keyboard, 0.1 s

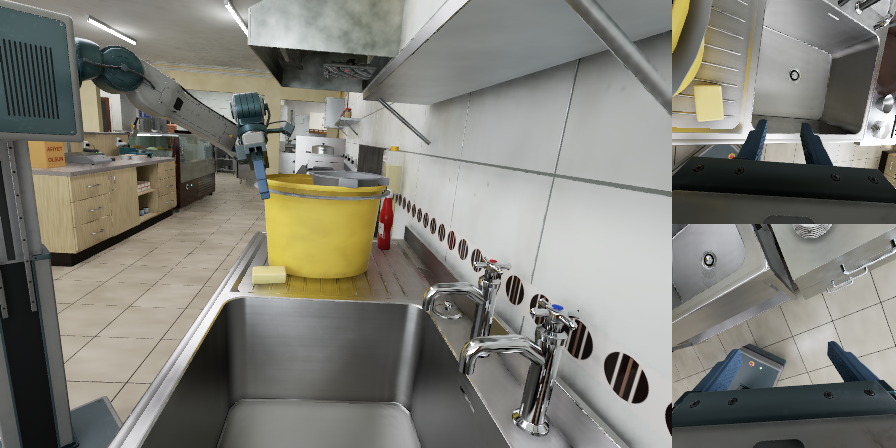R -427 200 159, 25 96 13, -27 20 -94, 110. L -157 127 798, 28 88 -37, 10 -42 -90, 42. Camera 1283, 2 24 97, 100 -7 0

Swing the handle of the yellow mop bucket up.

L> d3 r4 w7 i1 e1
